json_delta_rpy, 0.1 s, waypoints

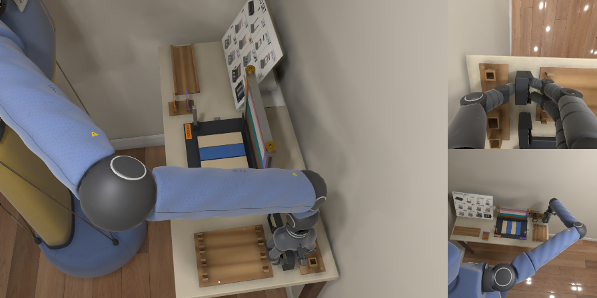R 738 -688 928, 1 0 -100, -99 12 -1, 24, tips 0 -22 176, 15 22 177, -15 26 178. Base. Camera 455 -1075 2066, 13 57 -81, 97 -22 0

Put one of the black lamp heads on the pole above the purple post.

{"arm": {"position": {"x": -2.0, "y": 3.1, "z": 19.1}, "rotation": {"roll": -0.1, "pitch": -0.2, "yaw": 0.0}, "grip": 0.06, "thumb": {"thumb_x": 0.0, "thumb_y": 18.0, "thumb_z": -7.6}, "index": {"index_x": 0.0, "index_y": -13.0, "index_z": -4.6}, "middle": {"middle_x": 0.0, "middle_y": -16.5, "middle_z": -5.3}}}
